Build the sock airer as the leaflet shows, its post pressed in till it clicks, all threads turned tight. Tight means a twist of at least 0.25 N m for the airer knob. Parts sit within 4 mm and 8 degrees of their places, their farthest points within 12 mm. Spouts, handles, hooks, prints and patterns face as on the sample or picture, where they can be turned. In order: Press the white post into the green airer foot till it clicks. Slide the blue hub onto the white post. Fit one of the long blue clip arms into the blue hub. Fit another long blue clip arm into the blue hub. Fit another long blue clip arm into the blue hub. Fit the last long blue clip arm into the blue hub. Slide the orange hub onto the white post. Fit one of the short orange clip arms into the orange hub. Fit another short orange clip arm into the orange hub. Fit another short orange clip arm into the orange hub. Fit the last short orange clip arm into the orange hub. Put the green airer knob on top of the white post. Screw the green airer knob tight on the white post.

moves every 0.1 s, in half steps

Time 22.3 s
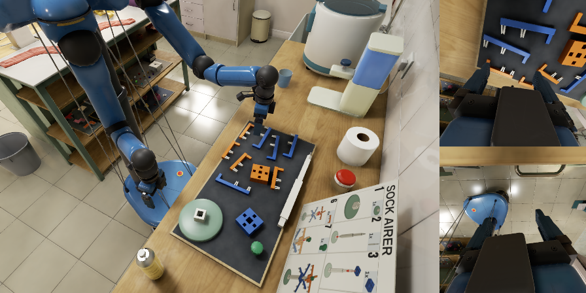C550 R438717369500600500470500405094e393683430 L541679428500600500470500405094e484643479

R500500500500500500460
R506490502497496497460 L509498505497502497500
R516476503493490496460 L523496514494504492500
R534456505488482492500 L542494527491506484500
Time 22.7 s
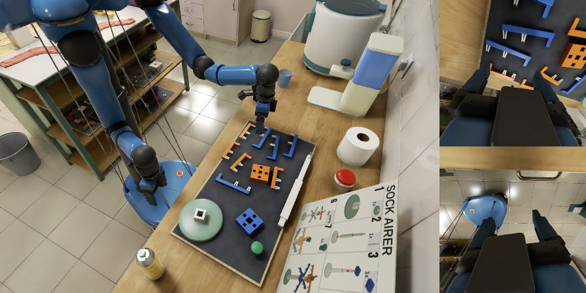C550 R440714369502600497474498404081e392683430 L543679430503600498469499405094e484644481

R552434507482474485463 L557494536484510478500
R572428505478466484500 L554494533486510478500
R588432502480462485500 L540494524489506484500
R600446498485462489500 L523496514493504489500
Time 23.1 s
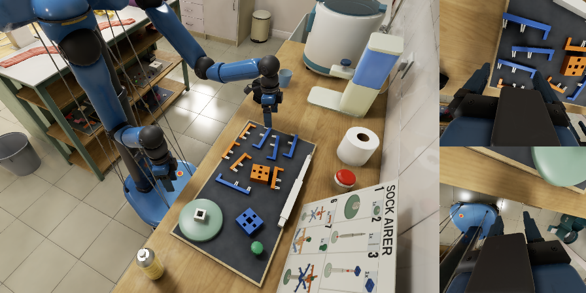C550 R455700370515598484497484401044e396683426 L555678437517598487462494407094e484649488

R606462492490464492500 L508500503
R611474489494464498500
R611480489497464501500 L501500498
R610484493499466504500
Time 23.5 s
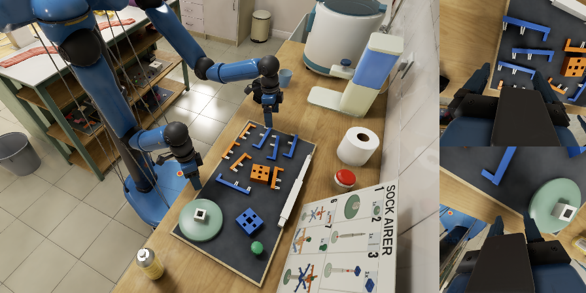C550 R483693368521596485528479406044e412681415 L556678437519597486461494408094e484650488

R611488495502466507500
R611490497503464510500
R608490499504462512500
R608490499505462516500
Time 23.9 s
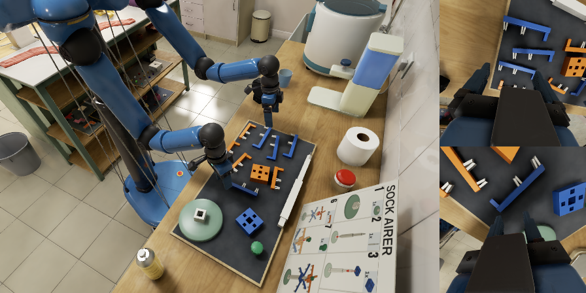C550 R504691367517598492551484416044e433672406 L556678437519597486461494408094e484650489

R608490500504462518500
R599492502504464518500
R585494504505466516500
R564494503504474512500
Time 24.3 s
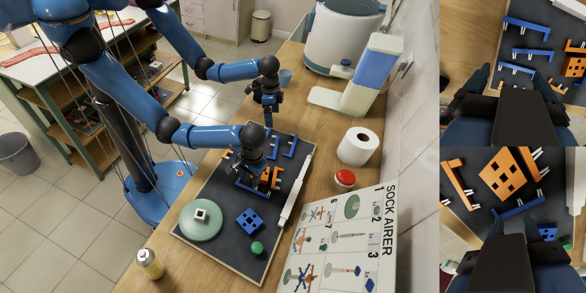C550 R529689368503600499576497435044e455655400 L556678437519597486461494408094e484650488

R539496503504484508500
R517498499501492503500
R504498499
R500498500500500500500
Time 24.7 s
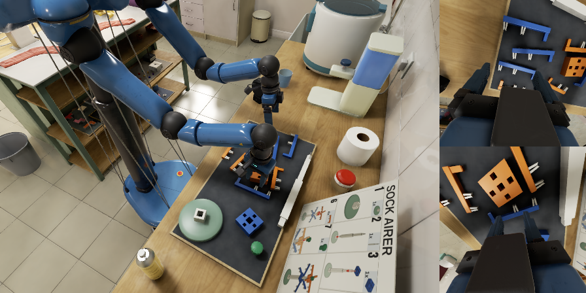C550 R532688368500600500579500439044e461649398 L556678437519597486461494408094e484650489

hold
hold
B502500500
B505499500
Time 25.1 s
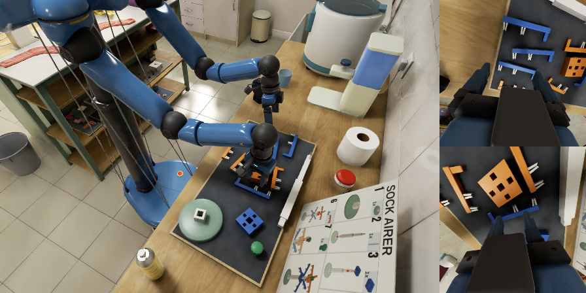C550 R533688368500600500579500439044e461648398 L556678437519597486461494408094e484650488

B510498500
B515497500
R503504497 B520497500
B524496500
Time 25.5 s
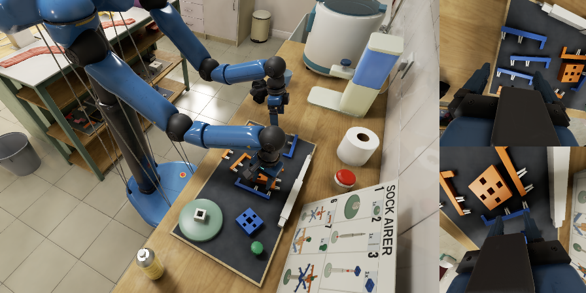C550 R539688364500600500579500439044e467648395 L562677433519597486461494408094e490650486

B526496500
B527496501
B526496501
B525495500
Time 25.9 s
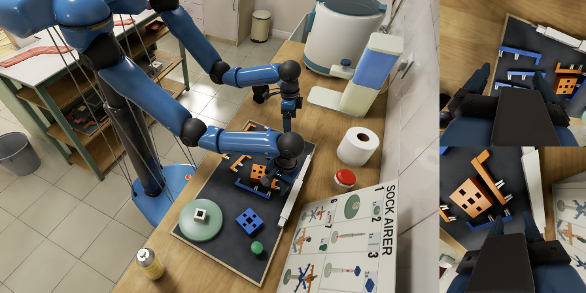C550 R551689359500600500579500439044e478648390 L574678428519597486462494408094e501650480

B524496500
B522496500
B518497500
B513498500
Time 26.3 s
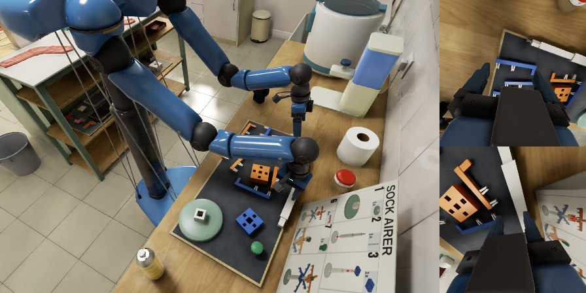C550 R559689355500600500579500439044e487648386 L582678424519597486462494408094e510650476

B508499500
hold
hold
hold
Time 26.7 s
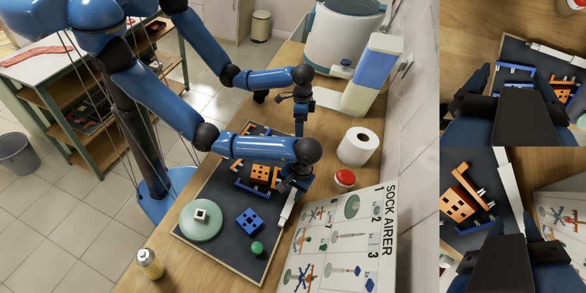C550 R560688354500600500579500439044e489648385 L583678424519597486462494408094e512650475

hold
hold
hold
hold
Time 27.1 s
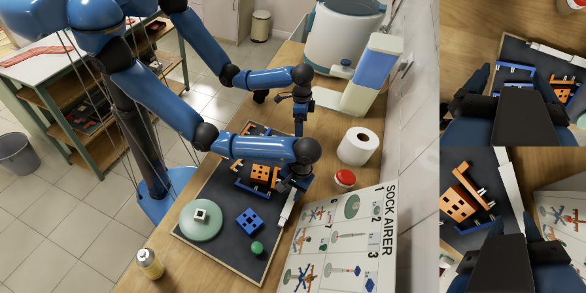C550 R560688354500600500579500439044e488648385 L583678423519597486462494408094e511650475

hold
hold
hold
R512500508500494500500
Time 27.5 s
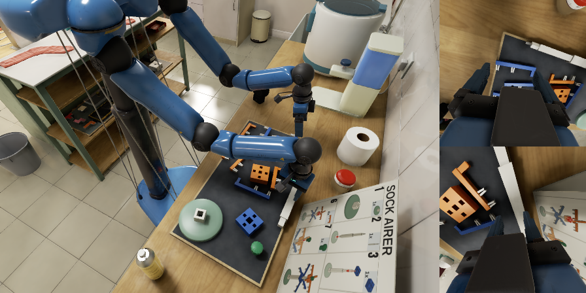C550 R560688354500600500579500439044e488648385 L583678423519597486462494408094e511650475

R528504518500488500500
R536512525500484500500
R535518527500484500500
R521514520500490500500
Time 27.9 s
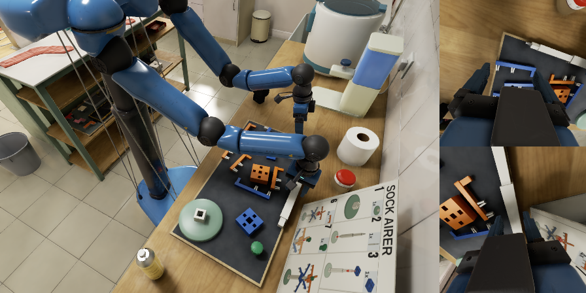C550 R567691360499600500586501449044e493644387 L583678423519597486462494408094e511650475

R506510508498494499500
hold
R498502499501500498500
hold
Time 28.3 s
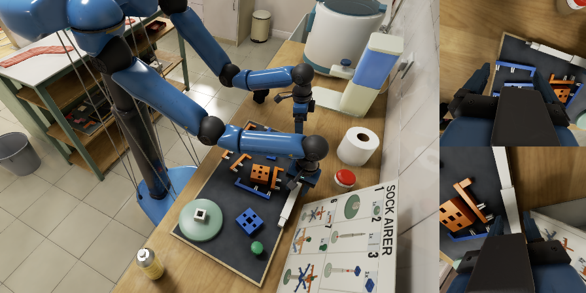C550 R568693360500600500587500450044e493644387 L583678423519597486462494408094e511650475

hold
hold
hold
R499512502
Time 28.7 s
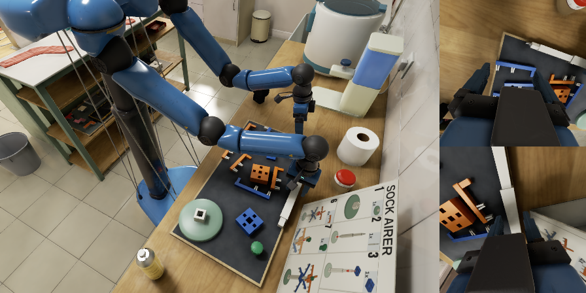C550 R568693360500600500587500450044e493644387 L583678423519597486462494408094e511650475

R497526501
R498532499
R500530500
R500526500
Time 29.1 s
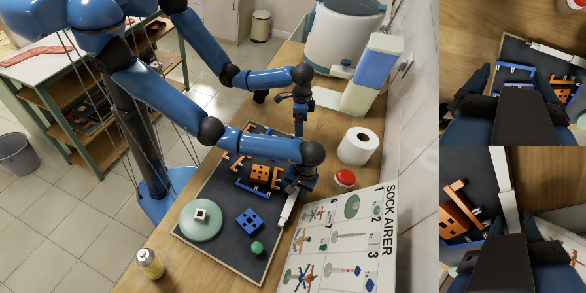C550 R568700360500600500587500450044e493644388 L583678423519597486462494408094e511650475

R499520502500500500469
R499512502
hold
R500500500
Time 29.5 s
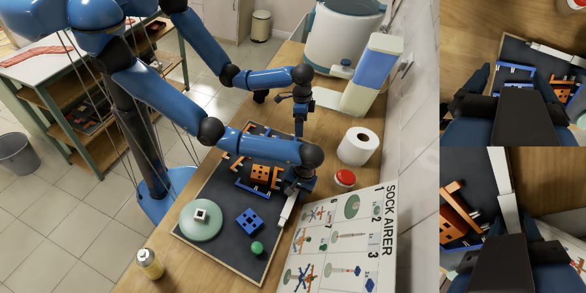C550 R568702360500600500587500450042e492645388 L583678423519597486462494408094e511650475

hold
hold
hold
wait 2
R498480499
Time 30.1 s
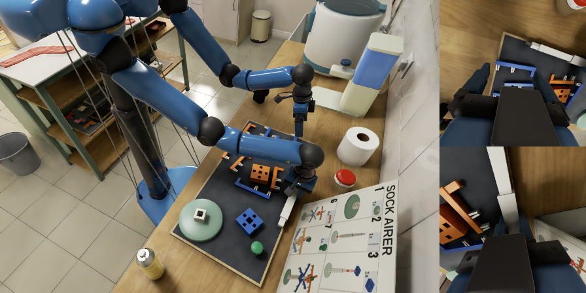C550 R568702360500600500587500450026e493645388 L583678423519597486462494408094e511650475

R500460500
R503444505505506491500
R508434513513512481500
R513426523518518470500
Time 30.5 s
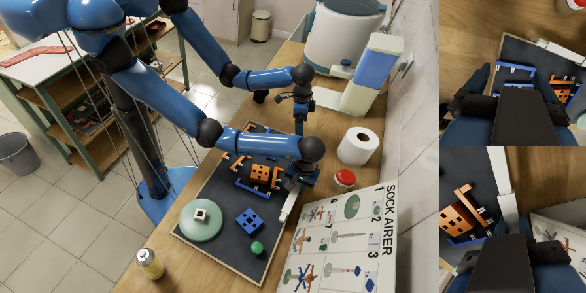C550 R569691361508600504584496446026e491647387 L583678423519597486462494408094e511650475

R520420534524522462500
R522420541527524456500
R523420544527524456500
R525420544527524456500
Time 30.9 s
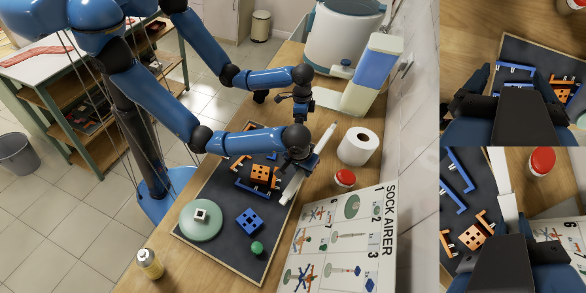C550 R574673370540590518569483430026e483655387 L583678423519597486462494408094e511650475

R525418544525524456500
R521416543526526454500
R519416542527524456500
R518420540527522458500
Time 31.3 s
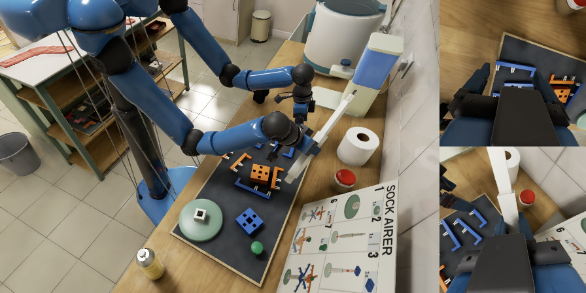C550 R578657378568569522549478416026e476662391 L583678423519597486462494408094e511650475

R516426533524520462500
R511446525516516472500
R505464516510510482500
R502482507505504491500
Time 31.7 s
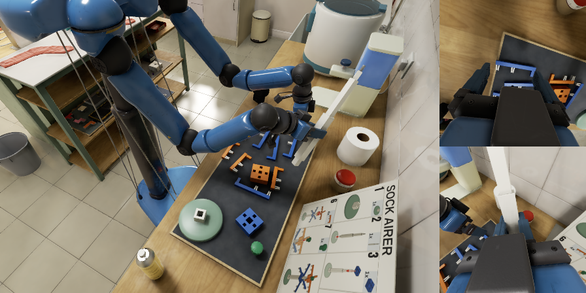C550 R581643385587546520531482407026e472666395 L583678423519597486462494408094e511650475

R502494501501502496500
hold
hold
hold
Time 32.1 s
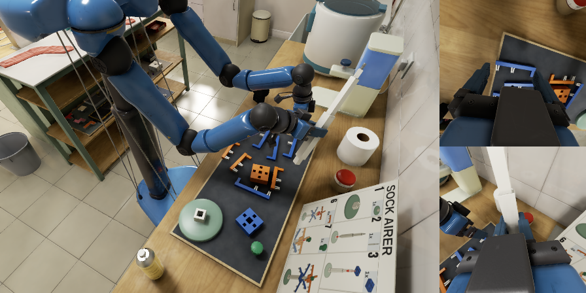C550 R582642385588544520530482406026e472666395 L583678423519597486462494408094e511650475

B497497497
B490491491
B483485485
B476479480
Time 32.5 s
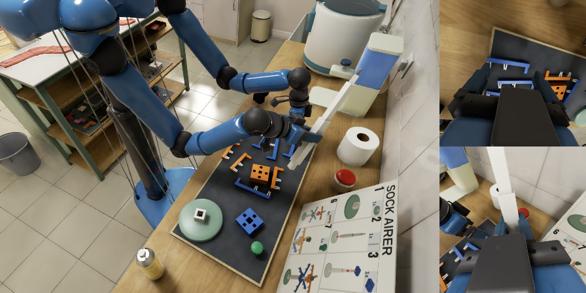C550 R574643378588545517527482405026e466666392 L577679416518597485459494409094e507650471

B471474476
B467471472
B464469470
B463468469
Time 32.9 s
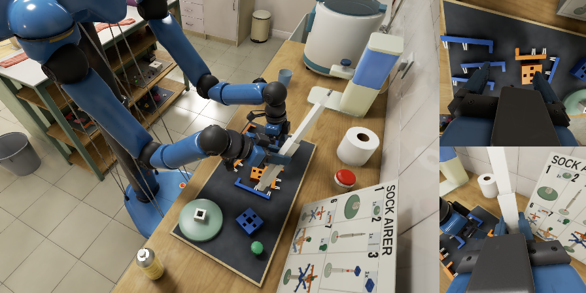C550 R545642356589544509519482403026e441666380 L551678393517597484451494413094e489650456

B463469469
B464470469
B467472471
B471475475
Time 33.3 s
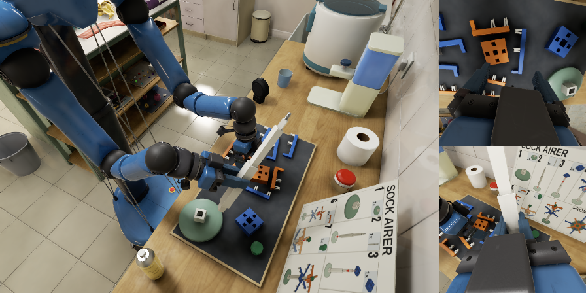C550 R515642337590544501510482402026e413666371 L524678374516597482443495418094e468650441

B476479480
B482483484
B489490490
B495496496
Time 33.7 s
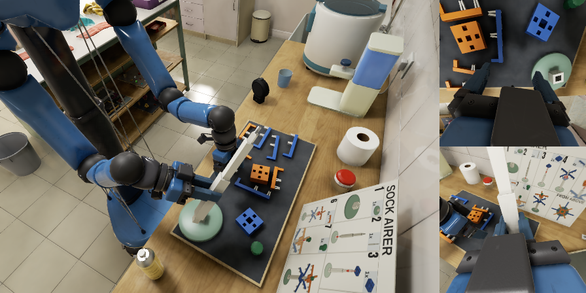C550 R499642329590544497506482402026e397666367 L510677366515597482439495421094e456650434

hold
hold
hold
hold
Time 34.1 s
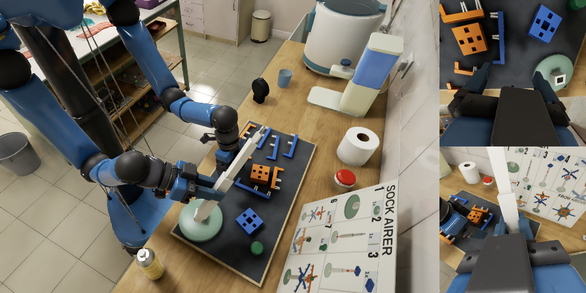C550 R502642330590544497506482402026e397666367 L513678367515597482440494421094e456650434

hold
hold
hold
hold
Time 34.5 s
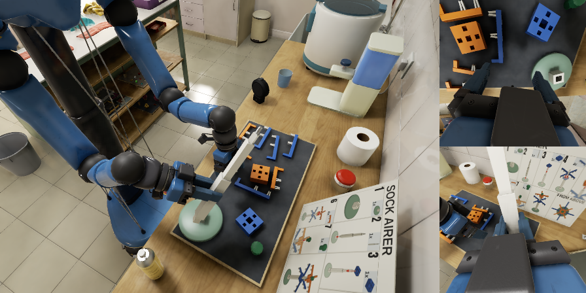C550 R500642329590544497506482402026e397666367 L511678366515597482439494421094e455650434

hold
R494502504502504494500
R485506508505508485500
R472512514506512475500
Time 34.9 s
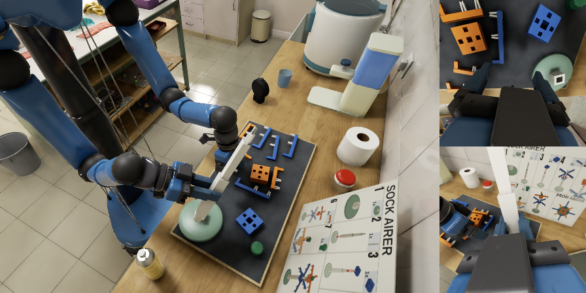C550 R500643330592540495502484401026e394669369 L512678366515597482440494421094e455650434

R462514519509516467500
R454518523511518461500
R454520523512518460500
R464524519510518463500
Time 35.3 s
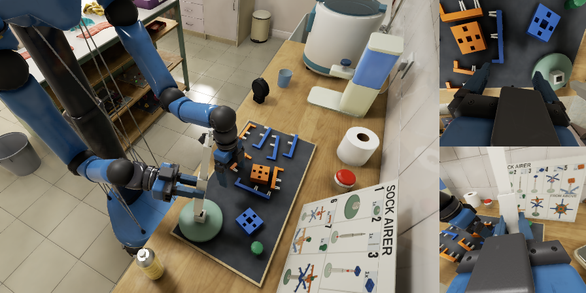C550 R489648335598510483483495402026e375679382 L511678366515597482439494421094e455650434

R473524512508516471500
R484524505504510482500
R494522500
R498514499501500498500
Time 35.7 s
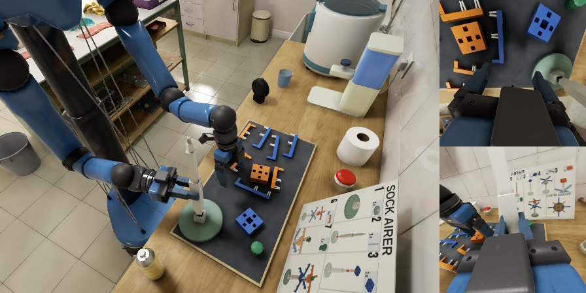C550 R486653336597500477477500403026e366682389 L512678366515597482439494421094e455650434

R500506500
hold
hold
hold
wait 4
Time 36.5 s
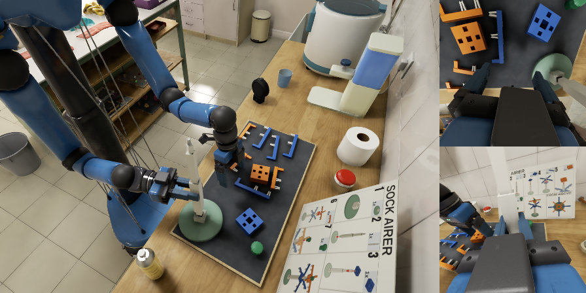C550 R487653336597500477477500403026e366682389 L512678366515597482439494421094e455650434

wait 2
R497504501
R498510499
R500514500
R500514500
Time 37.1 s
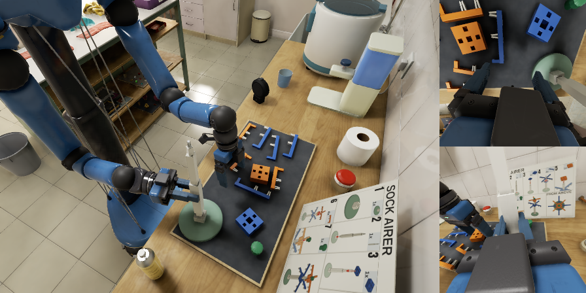C550 R486655336597500477477500403026e365682389 L512678366515597482439494421094e455650434

R499520502
R497522501
R497522501
R500522500
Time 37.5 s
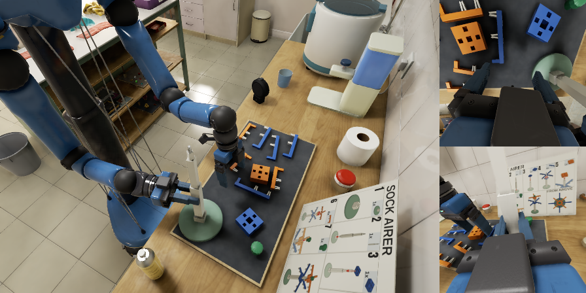C550 R486660336597500477477500403026e364682390 L512678366515597482439494421094e455650434

R500520500
R497516501
R500520500
R503526499
